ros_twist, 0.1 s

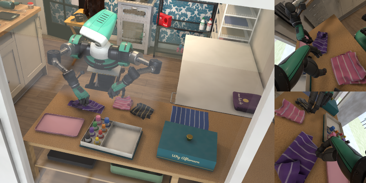R 661 59 868, -2 -3 -100, 37 93 -3, 0, tips 16 41 125, 24 47 124, 9 51 126, -10 43 56, -22 42 51. L 579 260 915, -1 3 -100, -19 98 3, 50, tips 15 -14 124, 23 -79 125, 6 -79 125, -10 -40 66, -21 -39 59. Base. Camera 1950 592 1993, -80 -12 -59, -19 98 7

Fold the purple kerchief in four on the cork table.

right_twist: {linear: {x: -0.056, y: -0.005, z: 0.065}, angular: {x: 0.05, y: -0.05, z: -0.09}}
right_gripper: {position: 0.000}
right_thumb: {thumb_x: 0.000, thumb_y: 0.000, thumb_z: 0.000}
right_index: {index_x: 0.000, index_y: 0.000, index_z: 0.000}
right_middle: {middle_x: 0.000, middle_y: 0.000, middle_z: 0.000}
right_ring: {ring_x: 0.000, ring_y: 0.000, ring_z: 0.000}
right_little: {little_x: 0.000, little_y: 0.000, little_z: 0.000}
left_twist: {linear: {x: 0.048, y: -0.028, z: -0.012}, angular: {x: 0.00, y: 0.00, z: -0.19}}
left_gripper: {position: 0.050}
left_thumb: {thumb_x: 0.000, thumb_y: 0.000, thumb_z: 0.000}
left_index: {index_x: 0.000, index_y: 0.000, index_z: 0.000}
left_middle: {middle_x: 0.000, middle_y: 0.000, middle_z: 0.000}
left_ring: {ring_x: 0.000, ring_y: 0.000, ring_z: 0.000}
left_little: {little_x: 0.000, little_y: 0.000, little_z: 0.000}
cmd_vel: {linear: {x: 0.000, y: 0.000}, angular: {z: 0.00}}
